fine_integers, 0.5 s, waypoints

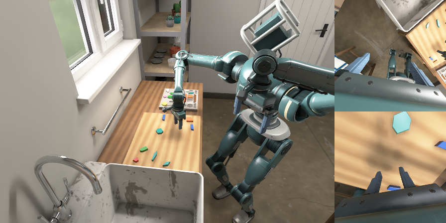R 385 -259 71, -1 0 -100, -2 -100 0, 48. L 381 239 451, 0 0 -100, 0 -100 0, 110. Base. Camera 867 614 887, -35 -74 -58, -90 44 -3
38495,-25868,7077,31392,-274,-132,4797,38067,23924,45142,-31405,-9,-14,11000,0,0,0

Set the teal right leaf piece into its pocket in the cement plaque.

51480,-11609,7069,31188,4052,-81,4797,38073,23938,45130,-31415,-10,-3,11000,1,0,0
